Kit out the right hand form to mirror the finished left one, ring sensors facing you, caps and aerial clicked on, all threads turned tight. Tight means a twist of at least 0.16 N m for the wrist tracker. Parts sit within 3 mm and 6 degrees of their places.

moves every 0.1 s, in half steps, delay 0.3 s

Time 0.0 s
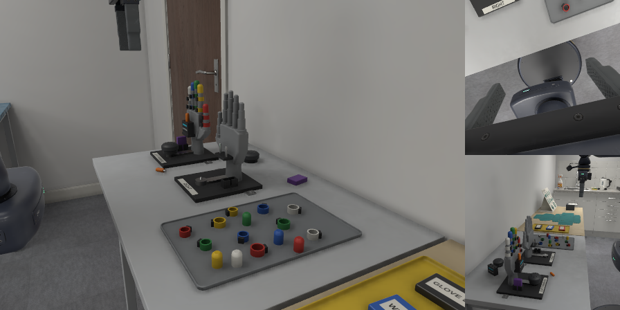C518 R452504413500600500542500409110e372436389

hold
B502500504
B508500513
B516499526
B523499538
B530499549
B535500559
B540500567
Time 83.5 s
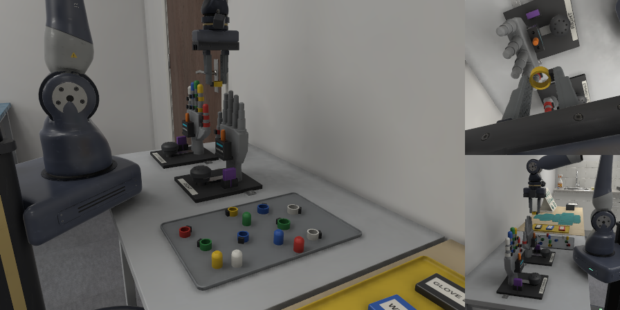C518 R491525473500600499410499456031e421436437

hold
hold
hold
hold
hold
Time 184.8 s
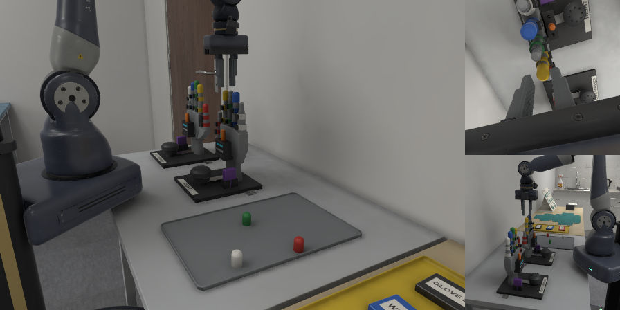C518 R497525478500600500411500454025e428438442

R522540401500496500500
R518550405500494500500
R517554407499494499500
R515558408499494499500
R514562409500494500500
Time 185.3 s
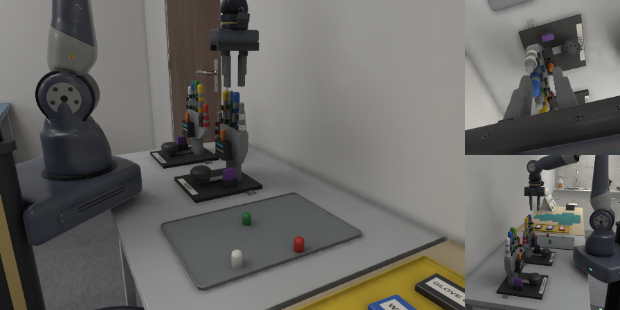C518 R502525457500600500413500451029e426437436

R515562411500494500500
R513564411497494500500
R510564411497494500500
R507564414499494499500
R505566412499494499500
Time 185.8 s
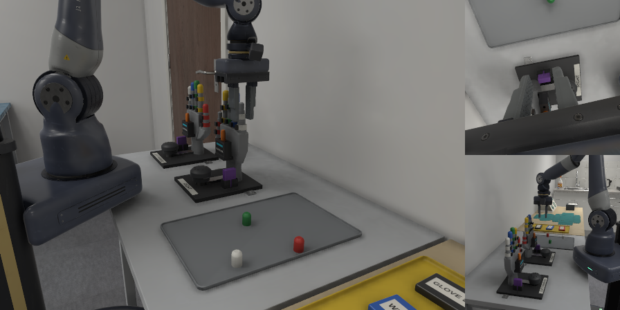C518 R506543430499600501416500445029e435439432

R504562417499494499500
R503564412499494499500
R500562415499494499500
R497564412499496501500
R493560414499496501500
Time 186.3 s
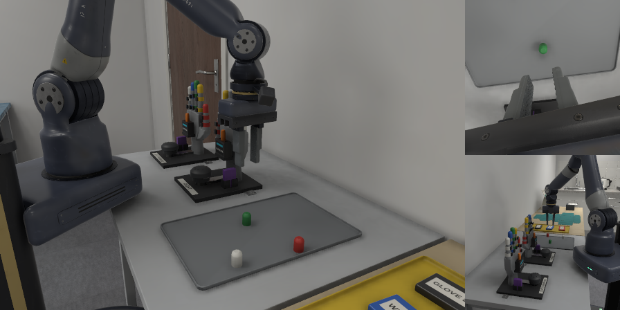C518 R508560406500600501420500441029e448444423

R487560411499496499500
R480554415499496499500
R479540431
R480526449
R487512470499498499500
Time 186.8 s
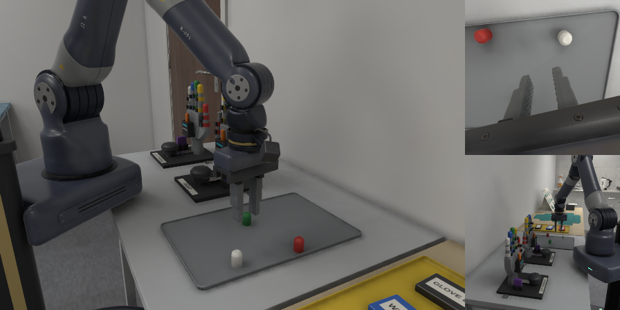C518 R506577382500600500422500437029e459453409

R493506487
hold
hold
R499498501
hold
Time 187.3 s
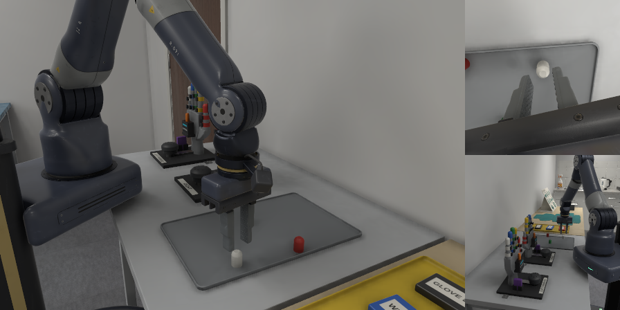C518 R503582372500600500423500436029e460457400

hold
hold
hold
R500498503
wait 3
R499516501
R499534501
R499542501
R499538501
R499524501
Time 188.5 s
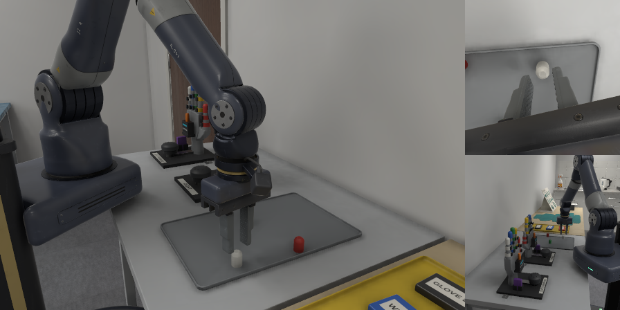C518 R503585372500600500423500436029e461457400

R500510500499500501480
hold
hold
hold
hold
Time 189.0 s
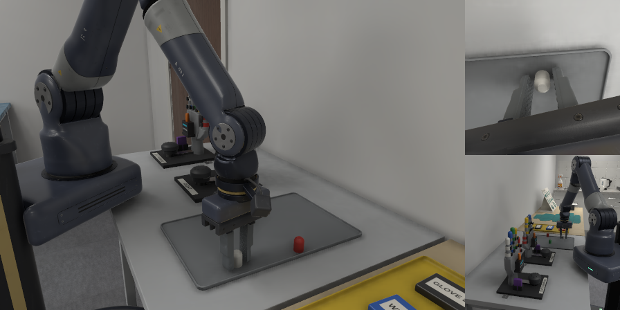C518 R503592372499600500423499436025e465462397

hold
R500498503
R500488508500498500500
R500474523500490500500
R502456549500470500500
R503442574500450500500
R503436582501436499500
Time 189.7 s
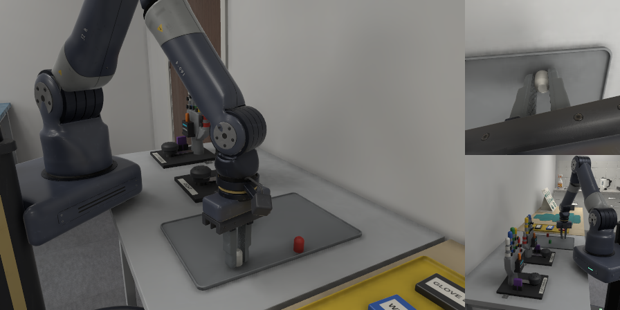C518 R503591373499600500423499436018e465461398

R503434579501428499500
R503436574500426500500
R504438569501424501500
R503440565501424501500
R503442562500424500500
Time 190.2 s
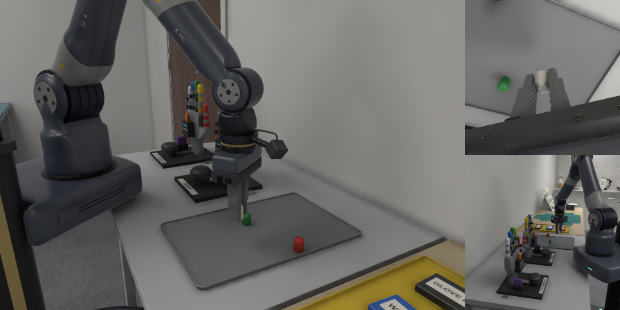C518 R503576391500600499462499407018e457450412

R502446561500424500500
R502448558501426501500
R503446559501424501500
R503448559501424499500
R503448562501424499500
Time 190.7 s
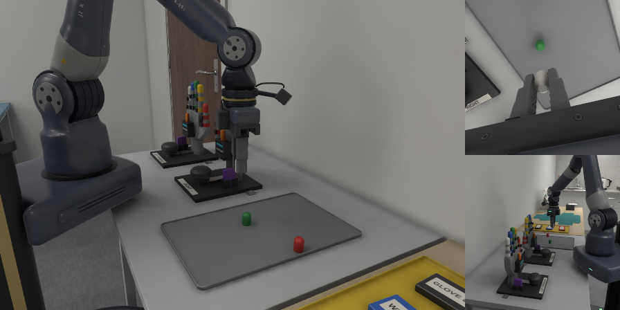C518 R504560408500600499532499405018e446443424

R503448562500424500500
R503448565500424500500
R503452568501426501500
R504450575501424501500
R503454582500426500500
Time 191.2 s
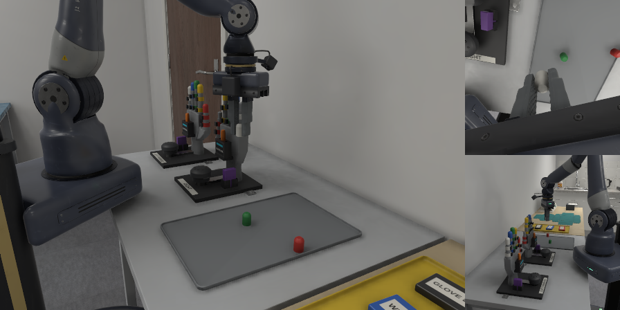C518 R505547423500600500583499444018e436439431

R503460591501428499500
R503470596503434500500
R504488581501450501500
R503504559500468500500
R501508535501484499500
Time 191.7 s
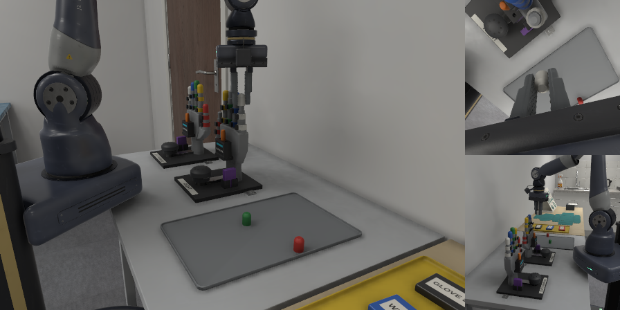C518 R506533446501600499598500519018e431438435

R501504516501494499500
hold
R500500500
hold
hold
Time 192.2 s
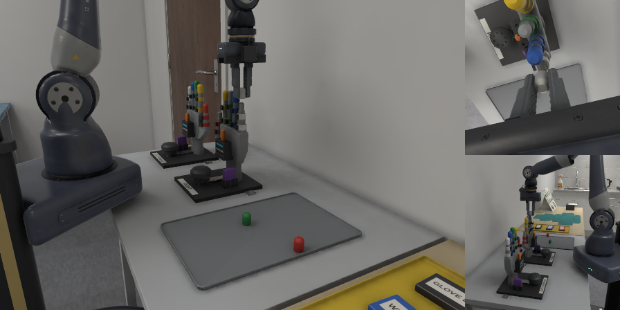C518 R506532460501600500589499545018e433438439

hold
hold
R499500499
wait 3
R500508497
R500518497
R499526499
R500528500
R500532500
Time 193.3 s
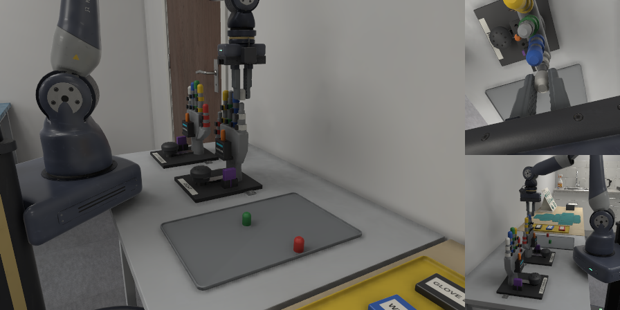C518 R506534460501600500589499545018e433438439

R500530500
R499524499
R499528499
hold
R499528499
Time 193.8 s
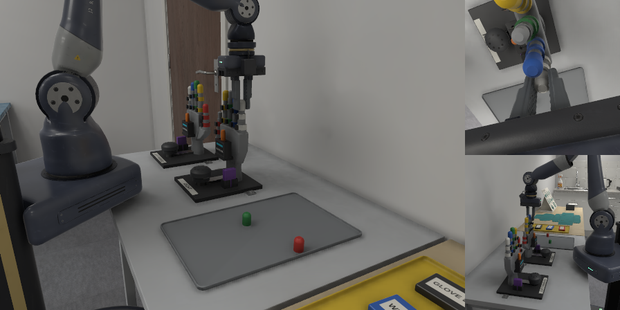C518 R506540460501600500589499545018e436439440

hold
hold
R499510499
R499498499
R499494499
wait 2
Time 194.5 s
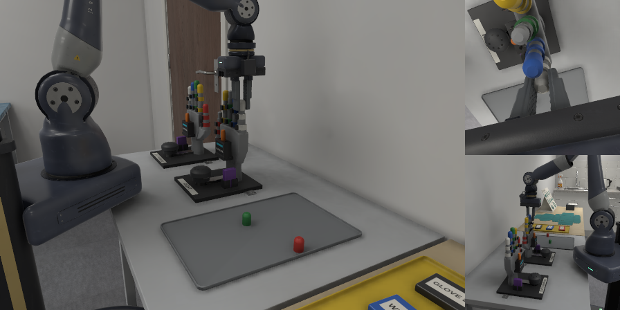C518 R506540460501600500589499545018e436439440

R499496499
R499498499500500500510
R499498499500500500507
hold
R500500500
R500498500
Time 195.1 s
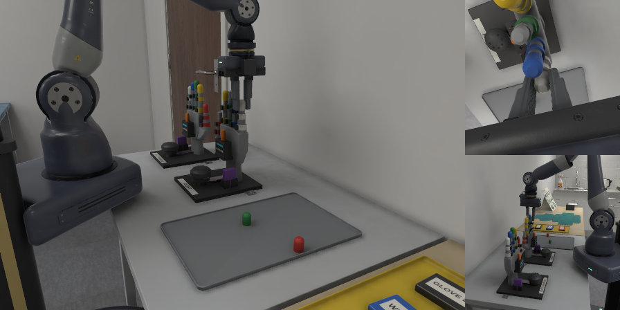C518 R506540460501600500589499545024e436439440

R500478500
R501458496500502500500
R508446475500514500500
R515450448500530500500
R521486428501542501500
R525526415501550501504
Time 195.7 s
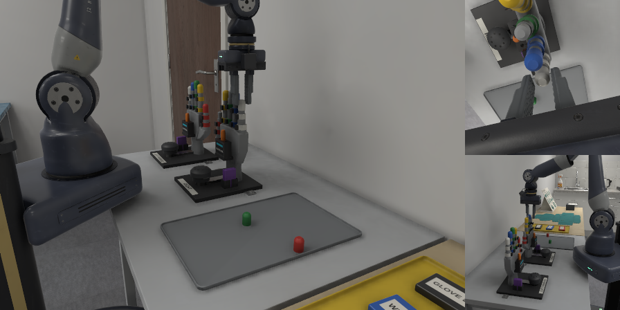C518 R507535460501600500589499545025e434439439

R524554417499558501500
R521564417499564501500
R517570421500566500500
R513572425499568499500
R507578428499570499500
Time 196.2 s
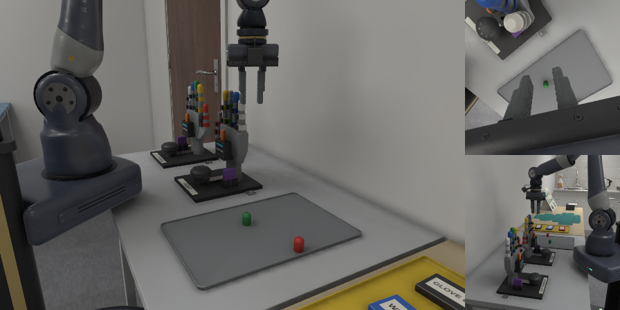C518 R512535441500600500600500506029e437439435

R503580432500568500500
R498582436500566500500
R493584442497562500500
R482588448497556500500
R474586458500548500500
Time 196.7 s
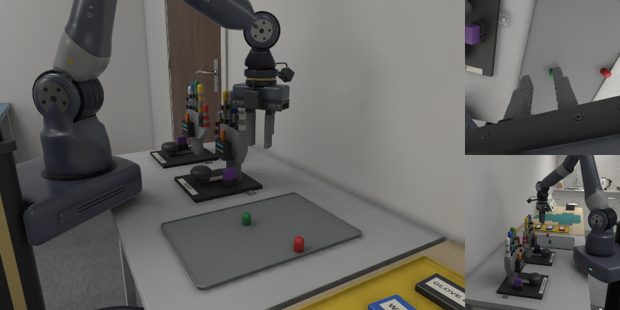C518 R515556421500600501583500444029e451444428

R473570473500536500500
R475550486500524500500
R482528496499512499500
R490514499
hold
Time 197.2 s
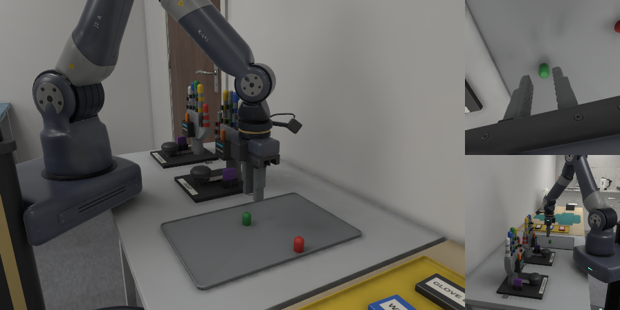C518 R511577409500600501549501413029e462452420

R497500500500500500500
hold
hold
hold
hold
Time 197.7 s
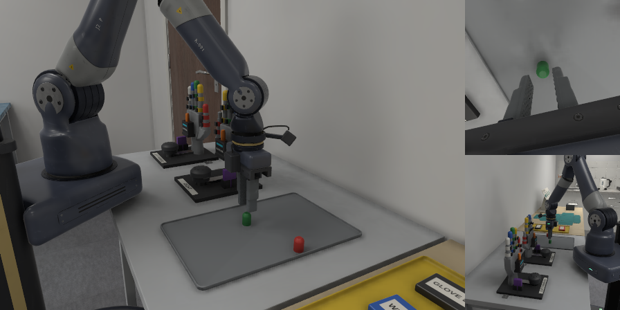C518 R508582408500600500542500409029e464453419

hold
R500498503
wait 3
R499518499
R499536499
R499542499
R499538499
R499526499
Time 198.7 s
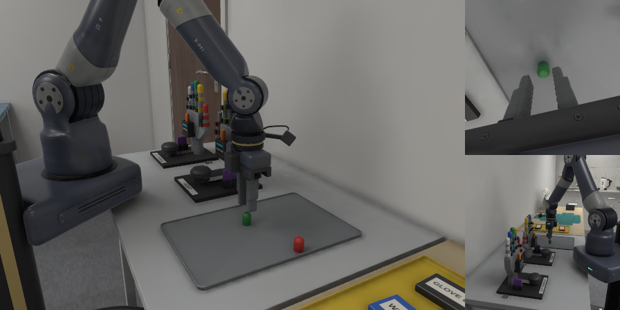C518 R508584408500600500542500409029e465454419

R500510500500500500480
hold
hold
hold
R499496501
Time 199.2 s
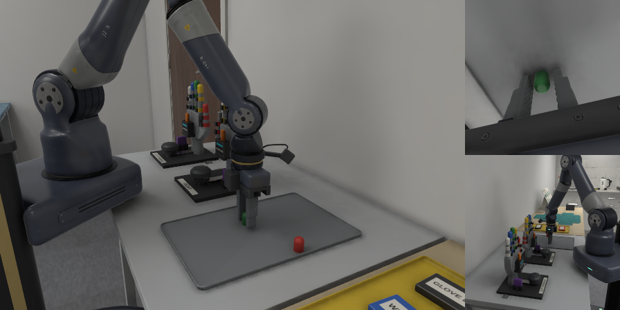C518 R508592407500600500542500409029e471459417

R497484506500502500500
R497470514500506500500
R493446533500516500500
R486424551499528501500
R480416559500538500500
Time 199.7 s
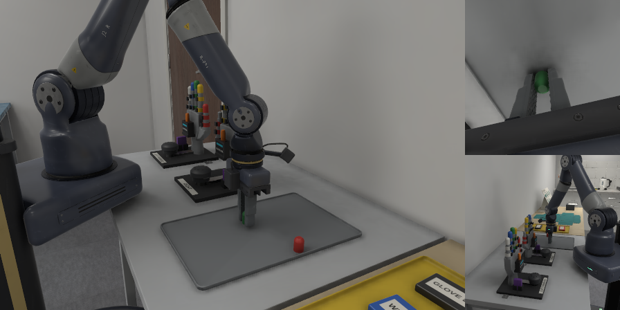C518 R508590408500600500542500409018e470458417

R479416558501542501500
R479416558501546501500
R477416559501550501500
R476418561501554501500
R478418562500558500500
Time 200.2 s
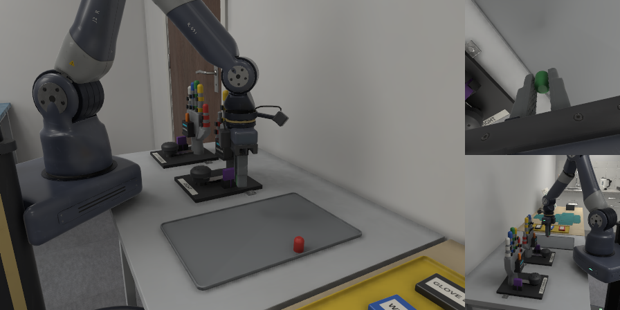C518 R504572420500600500515500401018e454446427

R478420562500558500500
R479422564501556501500
R482422567501556501500
R483424571501554501500
R487430575500552500500
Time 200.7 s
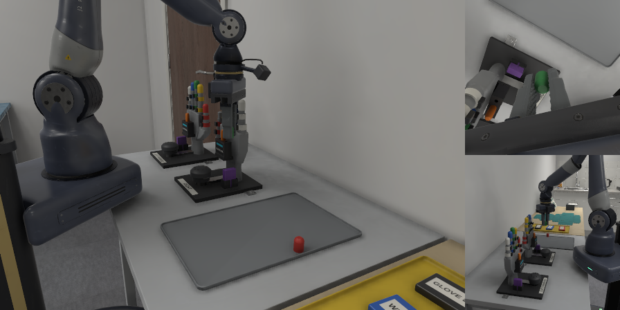C518 R498549437500600499465499406018e433438434

R493436581500550500500
R504452583501544501500
R514466588503538500500
R523488573503528500500
R523504551500518500500
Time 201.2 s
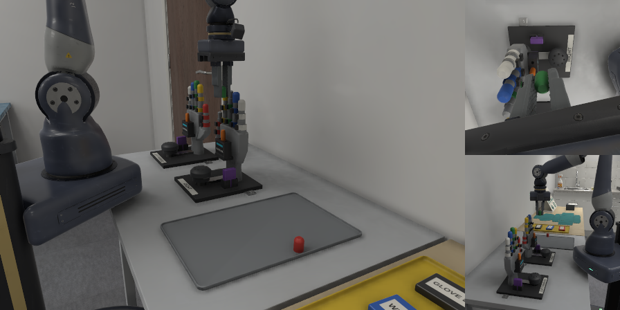C518 R494530456500600499425499434018e421436435

R518508530500510500500
R510504513501504499500
hold
R500500500
hold
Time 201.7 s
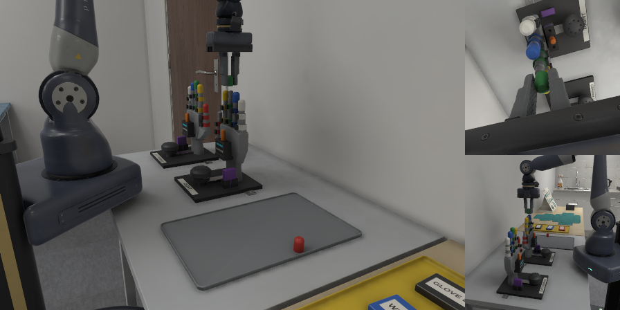C518 R499526473500600499412499453018e428437440

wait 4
R500500497
hold
hold
hold
R500508500
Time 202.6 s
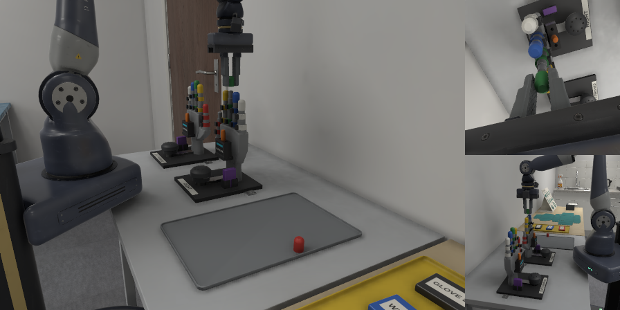C518 R499526473500600500411500454018e428438440

R501520501499500501500
R500528500
R500530500
R500530500
R500528500
R499524499
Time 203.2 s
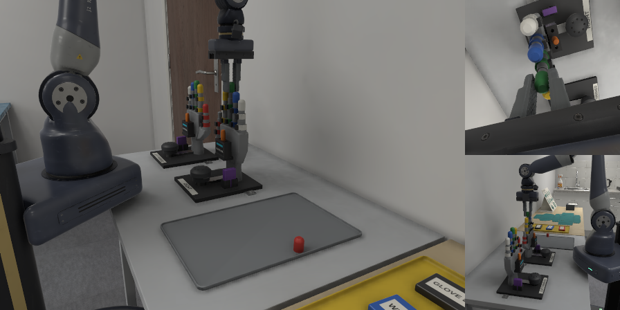C518 R500530473499600499411499454018e430438441

R500526500
R500528500
hold
hold
hold
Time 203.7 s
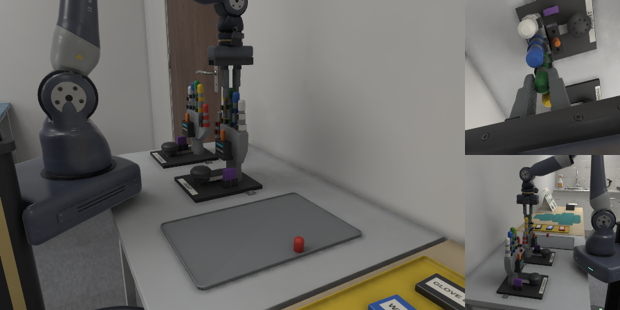C518 R499534473500600500411500454018e432438442

R500510500
R500496500
R500494500
hold
hold
R500496500
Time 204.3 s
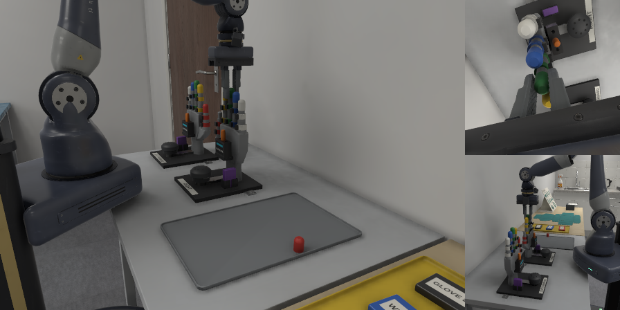C518 R499535473500600500411500454018e432439442

R500498500500500500510
R500498500500500500507
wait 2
R499498499
R499478499
R503456494500498500500
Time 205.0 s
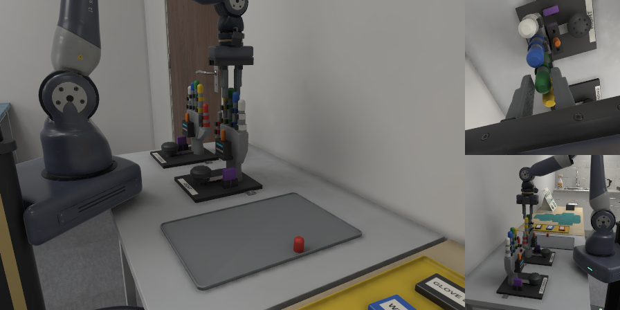C518 R500534474500600500411500454025e432438442

R513444473500488500500
R527446448500476500500
R541474425500462500500
R546508414500454500504
R549528408500448500500
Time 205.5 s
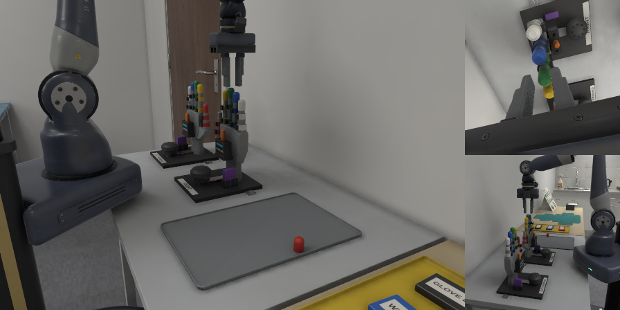C518 R501526471500600500413500451025e429438440

R546536411500444500500
R544542411499440499500
R542546412499438499500
R541550411499436499500
R539552415499438499500
